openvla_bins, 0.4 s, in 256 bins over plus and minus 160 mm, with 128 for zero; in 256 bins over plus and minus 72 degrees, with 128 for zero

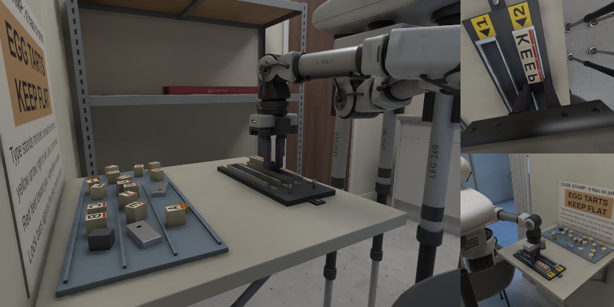R 106 25 674, 2 98 19, 89 -10 45, 25. Base. Camera 194, -2 -98 -20

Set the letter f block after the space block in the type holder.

128 123 127 128 128 128 93 128 128 128
